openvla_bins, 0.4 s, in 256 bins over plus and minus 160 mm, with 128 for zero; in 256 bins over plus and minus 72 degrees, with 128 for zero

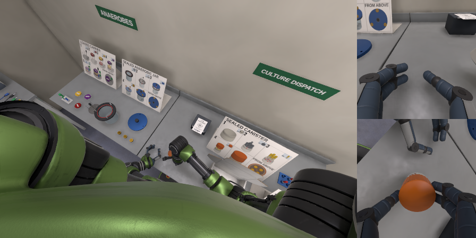R -35 231 858, -24 15 96, -24 -97 9, 51, tips 0 -34 145, 12 35 146, -12 33 146. L -160 213 933, 36 -56 75, 89 44 -10, 27, tips 0 21 144, 12 -24 146, -12 -23 146. Base. Camera 1789, 0 -45 -89

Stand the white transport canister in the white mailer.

181 157 90 137 118 102 73 128 128 128 128 128 128 128 128 128 119 126 126 124 127 124 69 128 131 129 128 126 129 128 126 129 128 128 128
